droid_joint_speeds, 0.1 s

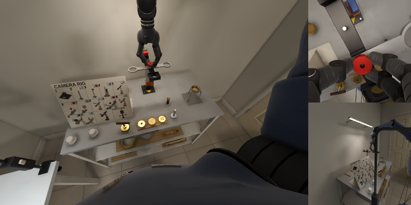R joints 137 27 -125 114 -63 33 -70, 678 -115 332, 0 0 -100, -46 -89 1, 19, tips 0 -20 176, 15 23 177, -15 20 178. Torso joints 631. Base. Camera 130 -21 660, 61 -13 -78, -22 -98 0

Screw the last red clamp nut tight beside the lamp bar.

[-0.08, 0.05, 0.10, 0.02, -0.10, -0.12, 1.85, 0.97, 0.000, 0.000, 0.000, 0.000, 0.000, 0.000, 0.000, 0.000, 0.000, 0.005, 0.000, 0.000, 0.00]
